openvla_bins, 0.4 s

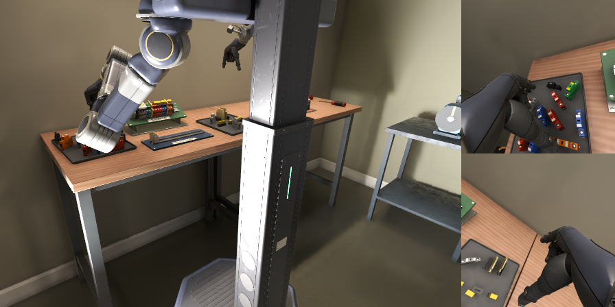R 3 -432 1388, -3 92 38, -65 -31 69, 72, tips 15 -12 123, 15 106 124, 6 44 75, -10 40 66, -21 39 60. L -484 -163 1063, -7 87 49, 94 22 -26, 72, tips 15 12 123, 15 -106 124, 6 -44 75, -10 -40 66, -22 -39 60. Base. Camera 1235, 3 -92 -39

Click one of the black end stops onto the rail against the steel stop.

128 128 128 128 128 128 190 128 128 128 128 128 128 128 128 128 128 128 128 128 128 128 107 136 126 115 110 118 190 128 128 128 128 128 128 128 128 128 128 128 128 128 128 128 128 128 128
